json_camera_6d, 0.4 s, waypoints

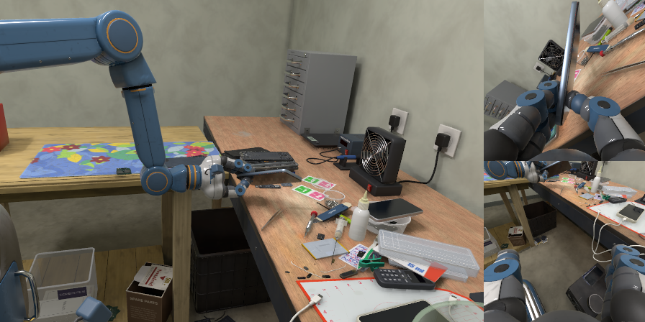R -111 223 380, 38 13 92, 90 18 -40, 115, tips 0 -72 116, 15 70 117, -15 70 117. L 6 41 861, 95 1 33, 10 94 -32, 0, tips 0 12 114, 15 -11 120, -15 -9 119. Camera 417, 7 -93 -35
{"right": {"position": [-0.111, 0.223, 0.380], "rotation": [0.222, -0.974, 0.050, 0.899, 0.184, -0.397], "gripper": 0.115, "thumb": [0.000, -0.072, 0.116], "index": [0.015, 0.070, 0.117], "middle": [-0.015, 0.070, 0.117]}, "left": {"position": [0.006, 0.041, 0.861], "rotation": [0.311, -0.331, -0.891, 0.101, 0.944, -0.315], "gripper": 0.000, "thumb": [0.000, 0.012, 0.114], "index": [0.015, -0.011, 0.120], "middle": [-0.015, -0.009, 0.119]}}

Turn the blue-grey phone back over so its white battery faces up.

{"right": {"position": [-0.111, 0.223, 0.380], "rotation": [0.221, -0.974, 0.049, 0.899, 0.184, -0.397], "gripper": 0.115, "thumb": [0.000, -0.072, 0.116], "index": [0.015, 0.070, 0.117], "middle": [-0.015, 0.070, 0.117]}, "left": {"position": [-0.016, 0.040, 0.907], "rotation": [0.411, 0.237, -0.881, -0.036, 0.969, 0.243], "gripper": 0.000, "thumb": [0.000, -0.005, 0.102], "index": [0.014, 0.013, 0.104], "middle": [-0.014, 0.008, 0.107]}}
